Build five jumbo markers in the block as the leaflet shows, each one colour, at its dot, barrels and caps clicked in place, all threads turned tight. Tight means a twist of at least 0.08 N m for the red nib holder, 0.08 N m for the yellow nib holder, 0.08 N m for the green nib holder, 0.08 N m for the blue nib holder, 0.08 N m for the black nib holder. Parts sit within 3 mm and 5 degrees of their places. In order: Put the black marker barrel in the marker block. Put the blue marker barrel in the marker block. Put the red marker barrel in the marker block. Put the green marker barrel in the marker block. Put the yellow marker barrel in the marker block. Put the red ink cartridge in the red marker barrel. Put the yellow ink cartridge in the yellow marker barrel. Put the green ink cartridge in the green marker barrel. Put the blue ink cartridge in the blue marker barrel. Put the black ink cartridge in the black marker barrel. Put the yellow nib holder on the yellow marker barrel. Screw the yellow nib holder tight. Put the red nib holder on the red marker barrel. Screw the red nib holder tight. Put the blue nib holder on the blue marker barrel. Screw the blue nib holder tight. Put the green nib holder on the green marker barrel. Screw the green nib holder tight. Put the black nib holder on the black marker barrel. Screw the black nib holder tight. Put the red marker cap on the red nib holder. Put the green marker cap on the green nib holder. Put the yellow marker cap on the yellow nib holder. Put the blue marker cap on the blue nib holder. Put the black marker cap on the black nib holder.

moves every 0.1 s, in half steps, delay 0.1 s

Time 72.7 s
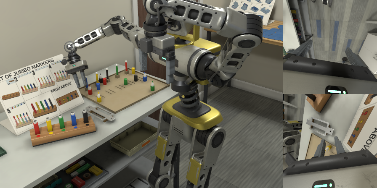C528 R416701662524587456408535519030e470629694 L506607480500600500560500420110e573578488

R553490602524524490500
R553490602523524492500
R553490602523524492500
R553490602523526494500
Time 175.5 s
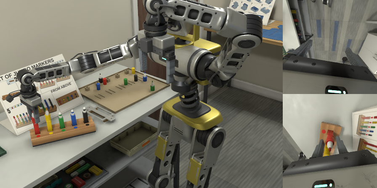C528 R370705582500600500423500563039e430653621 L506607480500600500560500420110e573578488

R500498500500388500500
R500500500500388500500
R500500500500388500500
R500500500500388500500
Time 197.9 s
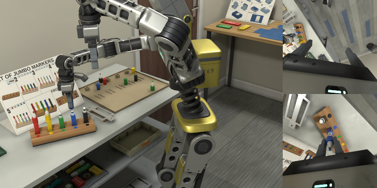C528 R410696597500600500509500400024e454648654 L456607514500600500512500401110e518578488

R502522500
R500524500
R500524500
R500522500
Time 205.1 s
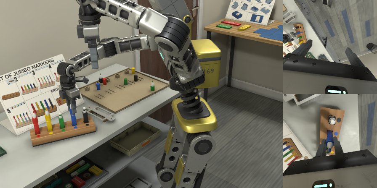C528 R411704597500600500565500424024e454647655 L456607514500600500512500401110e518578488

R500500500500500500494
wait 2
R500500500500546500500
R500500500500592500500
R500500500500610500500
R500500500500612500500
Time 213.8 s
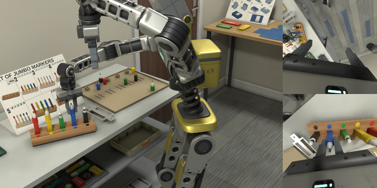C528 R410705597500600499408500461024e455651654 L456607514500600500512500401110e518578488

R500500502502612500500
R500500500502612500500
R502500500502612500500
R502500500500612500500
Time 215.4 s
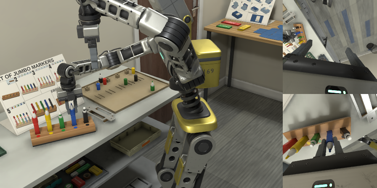C528 R410705597500600500597500526024e458662650 L456607514500600500512500401110e518578488

R500500500500604500515
R500500500500566500500
hold
R502502500
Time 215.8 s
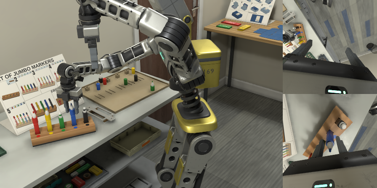C528 R410705597500600500594500466039e459666648 L456607514500600500512500401110e518578488

R502502500500492498500
R500500500500456500500
R498500500500414500500
R500500500500394500500
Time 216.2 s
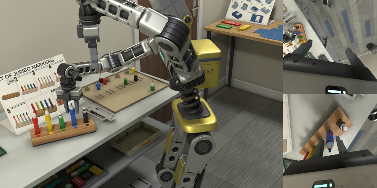C528 R411705597500600500599500487039e459665648 L456607514500600500512500401110e518578488

R500500500500392500500
R500500500500390500500
R500498500500390500500
R500500502500390500500
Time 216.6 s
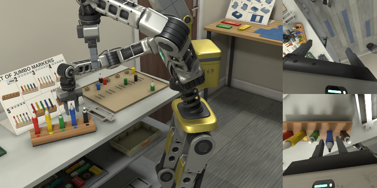C528 R411706597500600500578500563039e458661650 L456607514500600500512500401110e518578488

R500500500500390500500
R500500500500392500500
R500498500500392500500
R500500500498390500500
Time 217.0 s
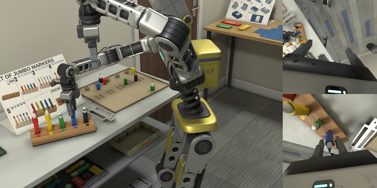C528 R411705597500600500509500600039e456658652 L456607514500600500512500401110e518578488

R500500500500390500500
R500500500500392500500e499494502
R500500500500392500500
R500500500500390500500
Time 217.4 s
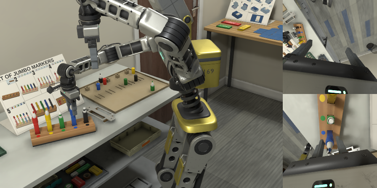C528 R411705597500600500434500575039e456655653 L456607514500600500512500401110e518578488

R500500500500398500500
R500500500500436500500
R500500500500476500500
hold
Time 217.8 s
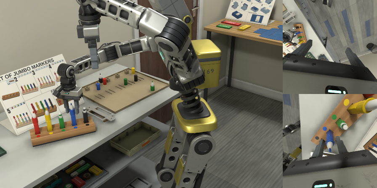C528 R411706597500600500403500526039e455654654 L456607514500600500512500401110e518578488

R500500500500500500461
hold
hold
hold
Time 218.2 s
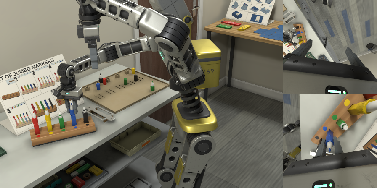C528 R411705597500600500403500525024e455653654 L456607514500600500512500401110e518578488

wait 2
R500500500500542500500
R500500500500586500500
R500500500500604500500
R500500500500604500500
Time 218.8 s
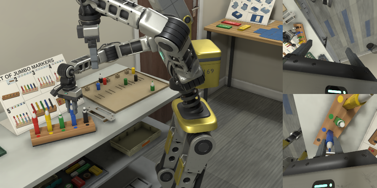C528 R411706597500600500415500553024e455654654 L456607514500600500512500401110e518578488

R500500500500604500500
R500500500500606500500
R500500500500606500500e506520492
R500500500500604500500
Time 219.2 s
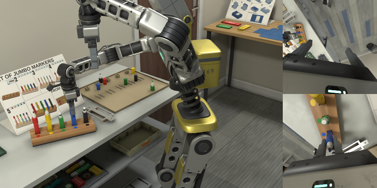C528 R411706597500600500477500597024e456656653 L456607514500600500512500401110e518578488

R500500500500604500500
R500500500502604500500
R500500502502604500500
R500500502500606500500
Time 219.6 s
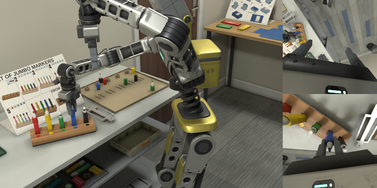C528 R411706597500600500551500586024e457660651 L456607514500600500512500401110e518578488

R500500502500606500500
R500500502501604498500
R500500502501598498500
R500502502500590500500
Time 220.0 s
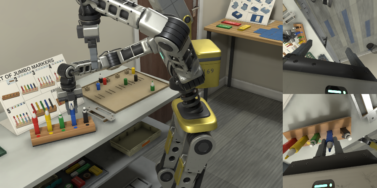C528 R411706597500600500596500527024e458663650 L456607514500600500512500401110e518578488

R502502500500576500500
R500502500500560500500
R500502500500538498500
hold
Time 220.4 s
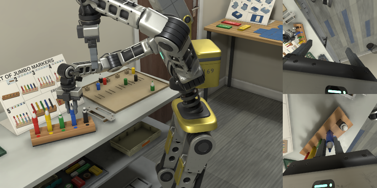C528 R411706597500600500596500473025e459665649 L456607514500600500512500401110e518578488

hold
R500502500500490500500
R500502500500480500500
R500500500500484500500
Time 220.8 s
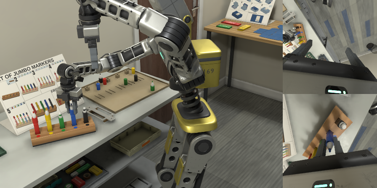C528 R410706597500600500595500469024e459665648 L456607514500600500512500401110e518578488

R500500500500494500516
hold
hold
R500500500
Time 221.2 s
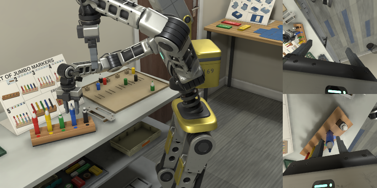C528 R411706597500600500597500476040e459665649 L456607514500600500512500401110e518578488

R500496500
R500472500
R499446504
R494436528500498500500
R493444557500496500503
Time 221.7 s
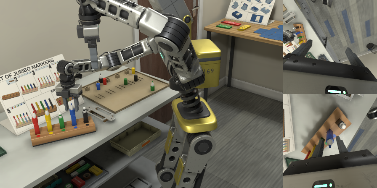C528 R410700597500600500597500476040e458662649 L456607514500600500512500401110e518578488

R500464584500492500500e505482571
R512484600500488500500e513474600
R527498605502486500500e525470613
R539504602500486498500e536476609
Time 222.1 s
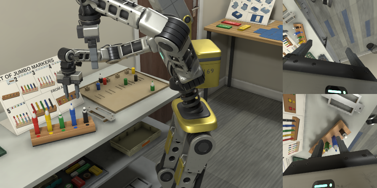C528 R411692613499600500598501481043e459658664 L456607514500600500512500401110e518578488

R550506597500486498500e547480604
R557506593500486500500e556484598
R565508589500486498500e567492591
R569510584500486498500e573492583
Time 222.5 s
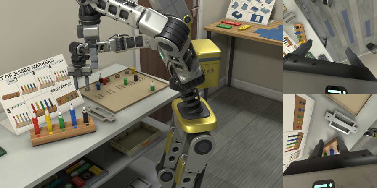C528 R421693635499600500600501492043e469653687 L456607514500600500512500401110e518578488

R573510581502486500500e578482578
R576510576502486500500
R581510573500486498500
R583510571500486498500
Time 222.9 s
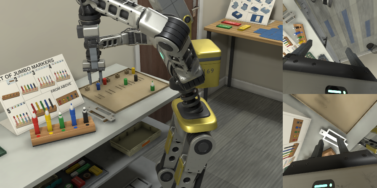C528 R436695652499600500600501502043e486650704 L456607514500600500512500401110e518578488

R584510568500486498500
R588510565500486500500
R589510563500488500500
R591510561500486498500
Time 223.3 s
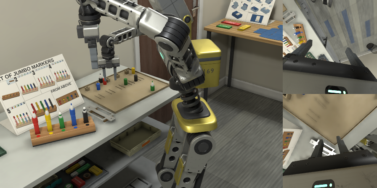C528 R454697667500600500599501513043e508638716 L456607514500600500512500401110e518578488

R592512558500486498500
R594512558500486500500
R595512555500486500500
R595514553501486498500
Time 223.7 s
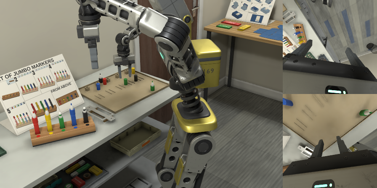C528 R474700679500600500597500523043e530617716 L456607514500600500512500401110e518578488

R596516549501486498500e581436462
R596516547500488500500
R595518545500488500500
R588522541500490500500
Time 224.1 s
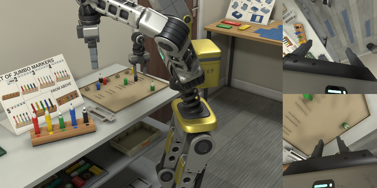C528 R495703690500600500595500532043e548602708 L456607514500600500512500401110e518578488

R564526528500494500500
R541526517
R521516509
hold
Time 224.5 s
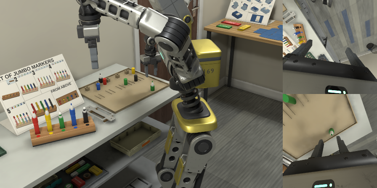C528 R509708696499600500593501537043e554597702 L456607514500600500512500401110e518578488

hold
hold
R500522500
R498544500
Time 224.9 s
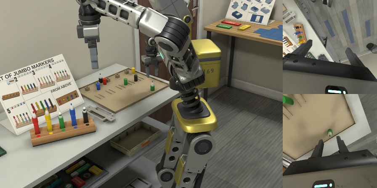C528 R510709697500600500593500537043e554597702 L456607514500600500512500401110e518578488

R498558500
R498562500
R500556500
R500546502
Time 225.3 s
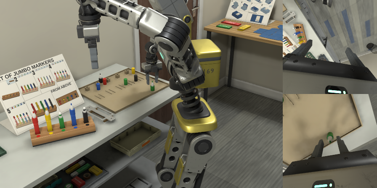C528 R510722697500600500593500537043e549605709 L456607514500600500512500401110e518578488

R500534500502498500500
R500522500
R500510500
R500504500
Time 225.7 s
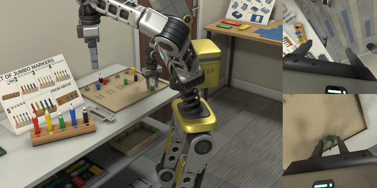C528 R510728697500600501593500538043e545612712 L456607514500600500512500401110e518578488

hold
R500500500500500500460
R500500500500500500460
R500500500500500500474
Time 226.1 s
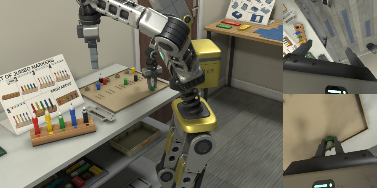C528 R510729697500600501593500538023e544612713 L456607514500600500512500401110e518578488

hold
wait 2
R491476496
R479456491500496500500
R452456479500484500500
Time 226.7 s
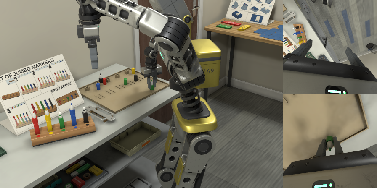C528 R508725697500600501592500538024e545611712 L456607514500600500512500401110e518578488

R424466467500472498500
R408472458500458498500
R405474455498448500500
R406476452499442502500
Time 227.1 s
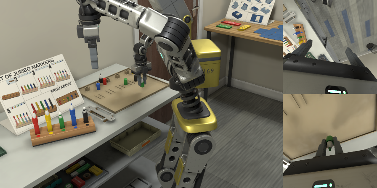C528 R492718689501600501580499559024e540613714 L456607514500600500512500401110e518578488

R406478450500442502500
R406480450500442500500
R408480450500444500500
R409480448500444500500
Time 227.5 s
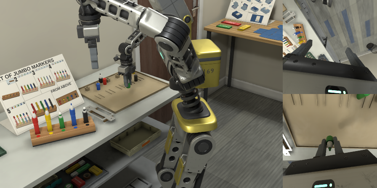C528 R472713679501600500548499588024e526624718 L456607514500600500512500401110e518578488

R411480445500442500500
R410480443500442500500
R410482441500442502500
R411480439499442502500e409544462
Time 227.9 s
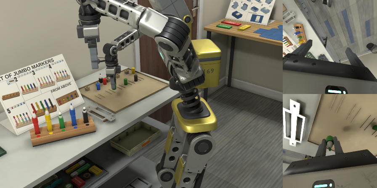C528 R453709667501600500507499600024e507639715 L456607514500600500512500401110e518578488

R413480438499444502500e409534454
R417480438500444502500e411528447
R419480435500442500500e414524440
R420480433500442500500e419514437
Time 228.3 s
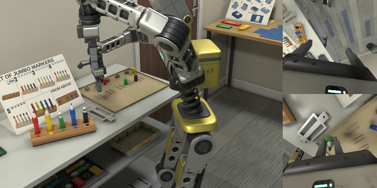C528 R435705653500600500465500594024e488647706 L456607514500600500512500401110e518578488

R422480430500442502500
R425480427500442502500
R426480423499442502500
R430480420498442500500
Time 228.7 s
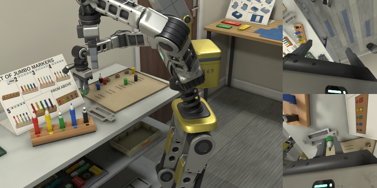C528 R418700638500600500429500570024e471649691 L456607514500600500512500401110e518578488

R433478419500442502500
R439480416500442502500
R444480411499442502500
R451482407499444502500
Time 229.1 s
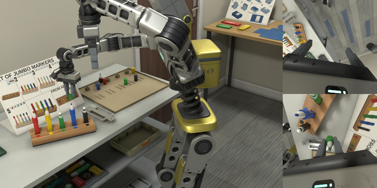C528 R404696620500600500406500534024e459647672 L456607514500600500512500401110e518578488

R458484403500446502500
R472488402500452502500
R484496407498464500500
R494510433498478500500
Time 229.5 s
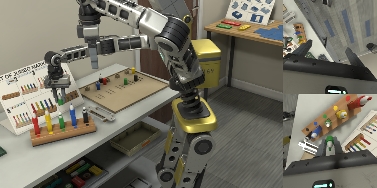C528 R397693599500600500400500497024e452642649 L456607514500600500512500401110e518578488

R499520461500490502500
R502518483
hold
R500502500498500500500
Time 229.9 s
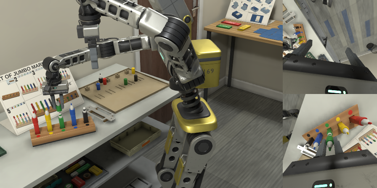C528 R397696592499600500400499490024e452642638 L456607514500600500512500401110e518578488

hold
hold
R500506500
R500514500501500498500
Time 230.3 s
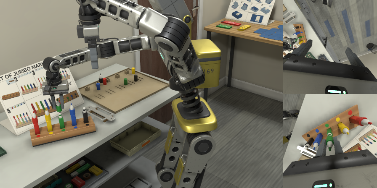C528 R397696592499600499400499490024e452643639 L456607514500600500512500401110e518578488

R500522498
R500524498
R500524500
R500522500
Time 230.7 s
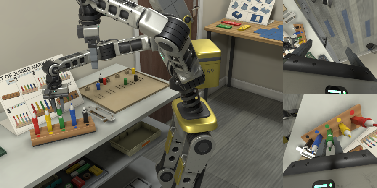C528 R397700592500600500400500490024e453644637 L456607514500600500512500401110e518578488

R500516500
R500510500500506502500
R500506500500542500500
R500506500500580500500
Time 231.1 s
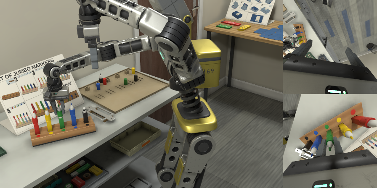C528 R397703592500600500400500495024e453646637 L456607514500600500512500401110e518578488

R500506500500600500500
R500506500500604500500
R500506500500604500500
R500506500500604500500
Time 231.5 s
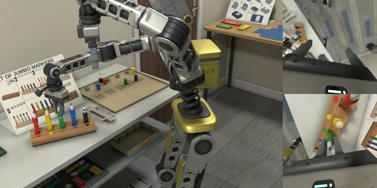C528 R397703592500600500421500562024e453646637 L456607514500600500512500401110e518578488

R500506500500604500500
R500506500500604500500
R500506500500604500500
R500506500500604500500
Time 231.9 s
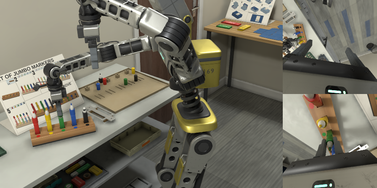C528 R397703592500600500485500599024e453647637 L456607514500600500512500401110e518578488

R500506500500606500500
R500506500500606500500
R500506500500604500500
R500506500500604500500e503514497
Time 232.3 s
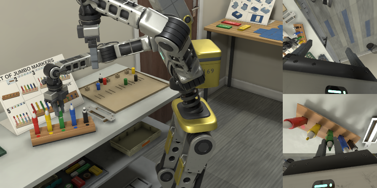C528 R397703592500600500558500581024e453647636 L456607514500600500512500401110e518578488

R500506500500604500500
R500506500500604500500
R500506500500604500500
R500506500500604500500
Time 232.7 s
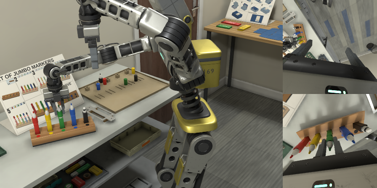C528 R397703592500600501598500520024e454649636 L456607514500600500512500401110e518578488

R500506500500604500500
R500506500500598500515
R500506500500564500500
hold
